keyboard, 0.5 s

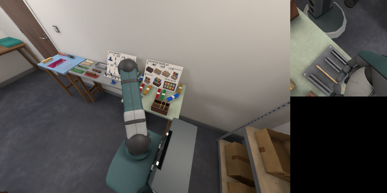R -104 759 694, 24 80 55, -32 60 -73, 0, tips 17 34 106, 19 55 107, 6 43 73. Base. Head -64 50. Camera 855, 0 77 64, 100 0 0

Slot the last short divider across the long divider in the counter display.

> a2 f1 w1 thumb 1 0 8 middle 1 1 0
